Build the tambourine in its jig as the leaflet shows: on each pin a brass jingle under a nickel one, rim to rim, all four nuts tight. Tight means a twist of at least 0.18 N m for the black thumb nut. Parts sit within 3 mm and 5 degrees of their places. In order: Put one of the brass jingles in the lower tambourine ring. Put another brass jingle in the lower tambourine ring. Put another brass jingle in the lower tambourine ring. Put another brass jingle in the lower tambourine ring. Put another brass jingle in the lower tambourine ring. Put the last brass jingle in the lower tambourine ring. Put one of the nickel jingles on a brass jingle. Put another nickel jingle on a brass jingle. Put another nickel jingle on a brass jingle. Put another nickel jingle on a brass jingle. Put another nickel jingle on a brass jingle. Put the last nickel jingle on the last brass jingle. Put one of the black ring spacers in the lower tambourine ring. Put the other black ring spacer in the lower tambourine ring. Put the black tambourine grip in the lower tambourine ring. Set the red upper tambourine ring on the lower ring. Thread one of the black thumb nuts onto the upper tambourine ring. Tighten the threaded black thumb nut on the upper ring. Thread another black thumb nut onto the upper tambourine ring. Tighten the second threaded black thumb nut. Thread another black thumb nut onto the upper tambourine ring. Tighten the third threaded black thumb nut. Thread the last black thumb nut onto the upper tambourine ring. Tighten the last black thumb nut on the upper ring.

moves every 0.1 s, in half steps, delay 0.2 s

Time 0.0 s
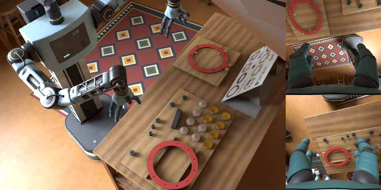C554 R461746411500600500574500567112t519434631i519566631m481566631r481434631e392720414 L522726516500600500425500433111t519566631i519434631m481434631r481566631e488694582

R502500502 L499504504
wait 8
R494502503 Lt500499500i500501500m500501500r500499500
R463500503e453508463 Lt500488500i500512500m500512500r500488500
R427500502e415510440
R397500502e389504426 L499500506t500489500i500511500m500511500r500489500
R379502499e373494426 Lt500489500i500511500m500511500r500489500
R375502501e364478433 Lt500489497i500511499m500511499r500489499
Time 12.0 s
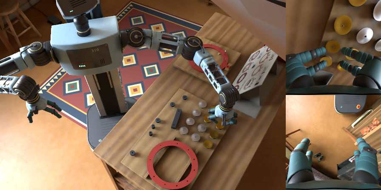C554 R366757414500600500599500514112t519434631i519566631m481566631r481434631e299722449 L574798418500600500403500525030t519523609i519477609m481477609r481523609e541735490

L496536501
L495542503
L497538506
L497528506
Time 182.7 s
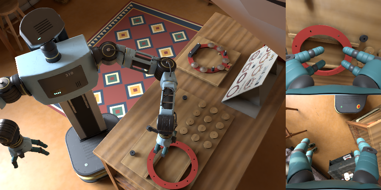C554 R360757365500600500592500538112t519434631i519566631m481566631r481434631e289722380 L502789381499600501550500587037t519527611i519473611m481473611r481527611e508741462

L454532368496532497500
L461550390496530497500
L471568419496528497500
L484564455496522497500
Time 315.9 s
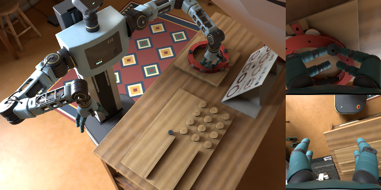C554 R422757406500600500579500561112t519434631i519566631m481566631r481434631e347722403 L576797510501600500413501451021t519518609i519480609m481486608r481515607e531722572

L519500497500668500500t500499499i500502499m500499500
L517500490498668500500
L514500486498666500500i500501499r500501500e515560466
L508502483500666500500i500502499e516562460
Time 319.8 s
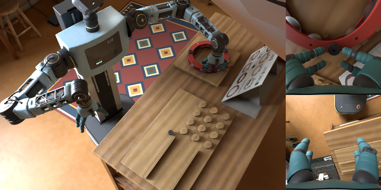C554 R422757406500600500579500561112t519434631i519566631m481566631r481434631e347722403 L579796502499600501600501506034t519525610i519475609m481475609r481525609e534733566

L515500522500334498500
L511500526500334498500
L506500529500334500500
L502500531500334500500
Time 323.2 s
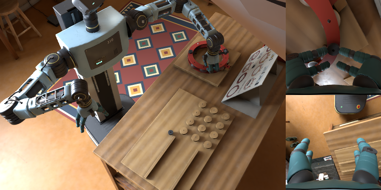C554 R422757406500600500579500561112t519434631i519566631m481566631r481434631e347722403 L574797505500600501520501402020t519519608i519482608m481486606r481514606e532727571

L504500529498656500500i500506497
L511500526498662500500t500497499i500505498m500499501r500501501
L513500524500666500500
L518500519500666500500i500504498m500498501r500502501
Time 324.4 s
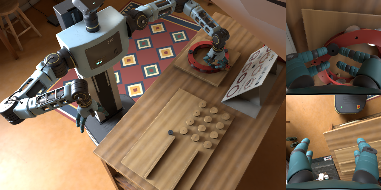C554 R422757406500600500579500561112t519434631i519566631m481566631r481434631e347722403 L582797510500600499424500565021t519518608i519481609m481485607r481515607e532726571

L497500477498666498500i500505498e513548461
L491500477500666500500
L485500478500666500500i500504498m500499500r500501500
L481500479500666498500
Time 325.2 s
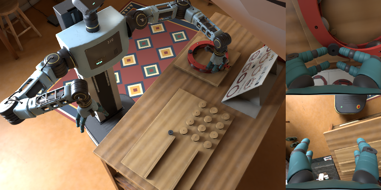C554 R422757406500600500579500561112t519434631i519566631m481566631r481434631e347722403 L582797503499600500580501560021t519519609i519481609m481485607r481515607e534734566

L469500504500666500500i500505497
L470500512498666500500
L474500515498658500500
L482502516500616500500i500504498
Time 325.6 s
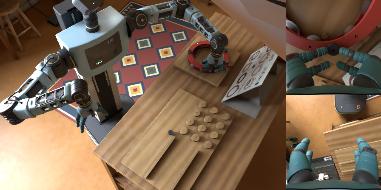C554 R422757406500600500579500561112t519434631i519566631m481566631r481434631e347722403 L577797502499600501597501475021t519519609i519481609m481485607r481514607e534733567

L488500511500568500500t500498499m500499500r500501500
Li500503499m500498501r500502501
hold
hold
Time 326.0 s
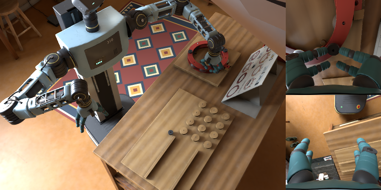C554 R422757406500600500579500561112t519434631i519566631m481566631r481434631e347722403 L575797503500600501566501424021t519518609i519481609m481485607r481515607e533730569

hold
Lt500499499i500503498
L497502504t500499500i500501500
Lt500501500i500499500m500499500r500501500
Lt500503500i500497500m500497500r500503500
Lt500505500i500495500m500495500r500505500
Lt500506500i500494500m500493501r500507501
Lt500504500i500496500m500494501r500506501
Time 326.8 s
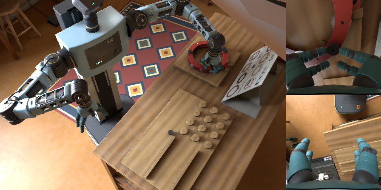C554 R422757406500600500579500561112t519434631i519566631m481566631r481434631e347722403 L575797503500600501564501423024t519520609i519479610m481483608r481517608e533730569

Li500499500m500496501
L497500504500492500500
L504496499500452500500
L511494495500402500500r500501501
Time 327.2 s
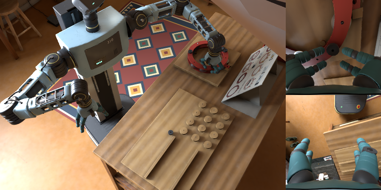C554 R422757406500600500579500561112t519434631i519566631m481566631r481434631e347722403 L575797503499600501564501423034t519525609i519475610m481476609r481523609e533730569

L517496494500364498500
L519498497500344498500
L520500501500338498500
L522500505500334498500
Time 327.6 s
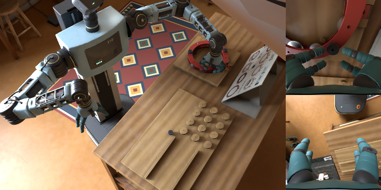C554 R422757406500600500579500561112t519434631i519566631m481566631r481434631e347722403 L577797502499600501588501453034t519525609i519475610m481476609r481525609e533732567

L521502511500334500500
L518502517500334500500
L515502522500334498500e506512483
L511500526500334498500e503506490
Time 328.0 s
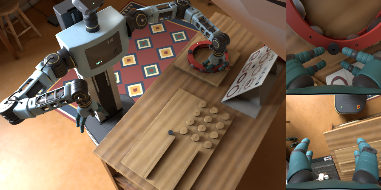C554 R422757406500600500579500561112t519434631i519566631m481566631r481434631e347722403 L580796502499600500592501538034t519525609i519475610m481476609r481525610e534734566

L506500529500334498500
L500500530498334498500
L496500532498334500500
L490500531500334500500
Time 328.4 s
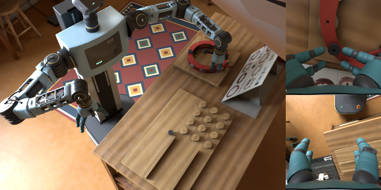C554 R422757406500600500579500561112t519434631i519566631m481566631r481434631e347722403 L583797505499600500528500596034t519525609i519475610m481476609r481525610e534733567

L484500528500334500500
L478500525500334500500
L473500520500334500500
L472500514500334500500
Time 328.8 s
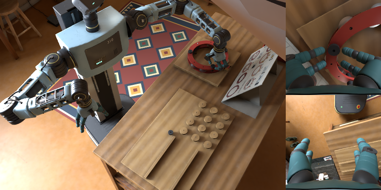C554 R422757406500600500579500561112t519434631i519566631m481566631r481434631e347722403 L582797509500600499443501582034t519525609i519475610m481476609r481525610e532728570

L471500508500334500500
L471500502500334498500
L470500496500336498500
L473500492500336498500
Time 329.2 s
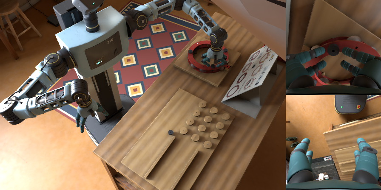C554 R422757406500600500579500561112t519434631i519566631m481566631r481434631e347722403 L579797511500600500400500506034t519525609i519475610m481476609r481525610e531723572

L477500489498334500500
L480500483498334500500
L487502480498334500500
L491504479500342500500
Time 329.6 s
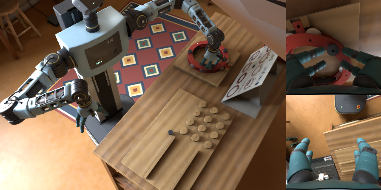C554 R422757406500600500579500561112t519434631i519566631m481566631r481434631e347722403 L575797509501600501432501427034t519525609i519475610m481476609r481525610e531722572

L494506487500384500500
L497504494500432498500
L496502501
hold
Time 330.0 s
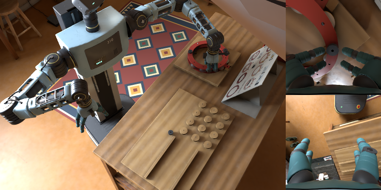C554 R422757406500600500579500561112t519434631i519566631m481566631r481434631e347722403 L574797506500600501509501400034t519525609i519475610m481476609r481525610e532726571

L495502505500498500500
hold
hold
L497500504t500495500i500504499m500505500r500496499
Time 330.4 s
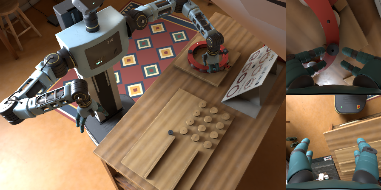C554 R422757406500600500579500561112t519434631i519566631m481566631r481434631e347722403 L574797505500600501522501402034t519525609i519475610m481476609r481525610e532727571

hold
Lt500495500i500504499m500505500r500496499
Lt500498500i500503500m500502500r500497500
Lt500498499i500503499m500503499r500497499
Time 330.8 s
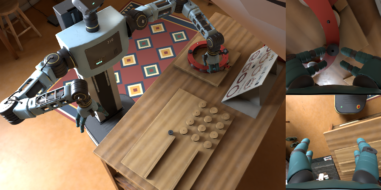C554 R422757406500600500579500561112t519434631i519566631m481566631r481434631e347722403 L574797505500600501522501402028t519521609i519477609m481479609r481522609e532727570

Lt500497498i500506497m500505497r500495497
Lt500496497i500507496m500506496r500494496
Lt500497498
L495500505500508500500t500496499i500507497m500504499r500496499
L496500512500550500500
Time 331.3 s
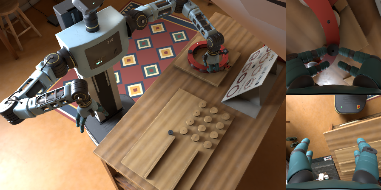C554 R422757406500600500579500561112t519434631i519566631m481566631r481434631e347722403 L574797505500600501522501402021t519518608i519480608m481485607r481517607e532727570

L497500520500598500500
L500500526498638500500i500506497m500500501r500500501
L504500529498656500500t500498499i500505498m500498501r500502501
L510500528498662500500t500499500i500504499m500497502r500503502
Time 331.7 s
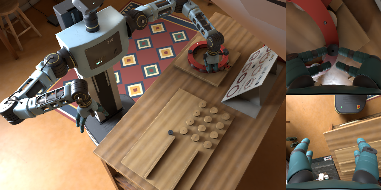C554 R422757406500600500579500561112t519434631i519566631m481566631r481434631e347722403 L574797506500600501502501400020t519517608i519481609m481488606r481513606e532726571

L513500524500664500500i500503499m500496502r500503502
L517500521500666500500t500499500i500502499r500503502
L520500515500668500500t500499499
L521502509500668500500m500498501
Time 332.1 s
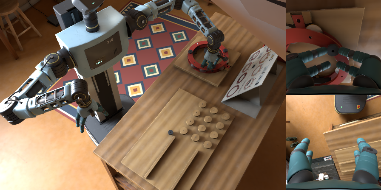C554 R422757406500600500579500561112t519434631i519566631m481566631r481434631e347722403 L576797510500600500427500432021t519518609i519480609m481486607r481515607e531722572

L522502503500666500500m500499500
L521502497498666500500t500498499i500504498m500501499r500499499
L517500490498666500500t500497499i500505498m500502499r500498499
L514500486498666498500t500497498i500505497m500503498r500497498
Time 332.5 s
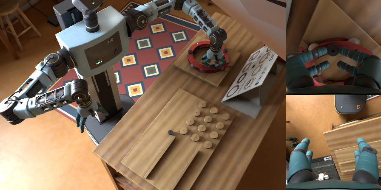C554 R422757406500600500579500561112t519434631i519566631m481566631r481434631e347722403 L579797511500600500401500515022t519518609i519480609m481483608r481517608e531724572

L510500483500666498500m500502499
L505500480500666498500i500504498r500499500
L499500478500666498500t500498499r500501500e514552459
L493500477500666500500m500499501e514544459
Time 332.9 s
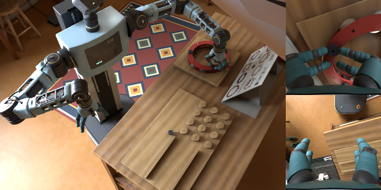C554 R422757406500600500579500561112t519434631i519566631m481566631r481434631e347722403 L583797509500600499450501586021t519518609i519481609m481486607r481515607e533729569

L487500478500666500500i500503499r500501501
L483500479500666500500
L476500483498668500500i500503498
L474500486498666500500
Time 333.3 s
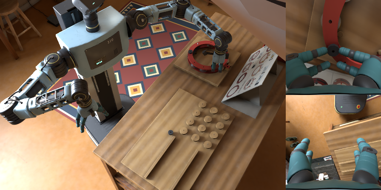C554 R422757406500600500579500561112t519434631i519566631m481566631r481434631e347722403 L583797505499600500536501593021t519518609i519481609m481486607r481515607e534733566

L471500492498666498500
L468500500500666498500
L469500506500666498500
L470500510500666500500
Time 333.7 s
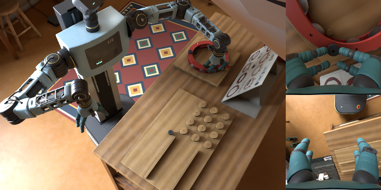C554 R422757406500600500579500561112t519434631i519566631m481566631r481434631e347722403 L580797502499600500595501530021t519518609i519481609m481485607r481516608e534734566

L474500515500658500500
L480500513500616500500
L486500510500568500500
hold
